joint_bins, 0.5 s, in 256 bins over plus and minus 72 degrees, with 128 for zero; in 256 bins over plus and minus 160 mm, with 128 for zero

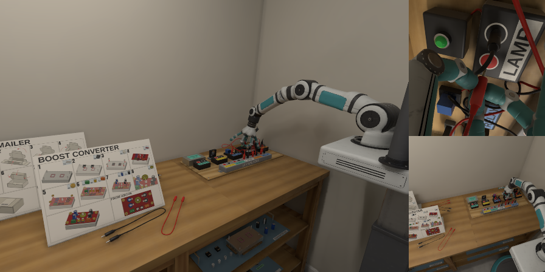R joints 10 71 51 12 50 -152, 805 -91 71, 17 13 -98, -70 71 -3, 10, tips 0 -12 132, 102 -33 138, 8 12 132, -8 10 131, -102 -33 138. Torso joints 814. Base. Camera -198 1065 570, 75 -59 -28, -61 -79 4

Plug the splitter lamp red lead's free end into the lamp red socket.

126 128 130 122 125 123 11 128 128 128 128 128 128 128 128 128 128 128 128 128 128 128 128 128 128 128
